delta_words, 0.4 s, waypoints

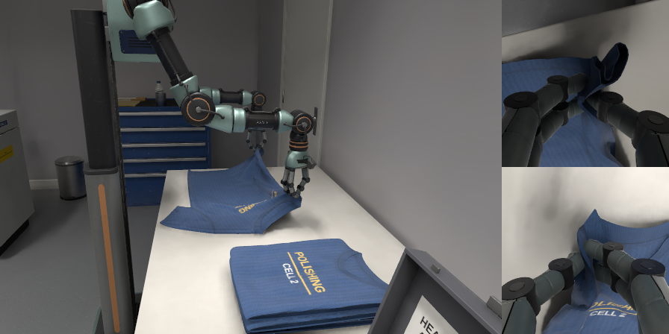R 157 443 1110, 0 100 0, -85 0 -53, 0, tips 0 -8 146, 12 6 148, -12 12 146. L 32 443 1666, 0 100 0, 99 0 -11, 0, tips 0 8 145, 12 -5 147, -12 -5 146. Base. Camera 559, 1 31 95, 100 -2 0

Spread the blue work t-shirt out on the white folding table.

R left 1 up 1 tipaway 0t500529482i500473485m500481491 L left 1 up 1 tipaway 0t500472482i500523487m500521488 B499500500
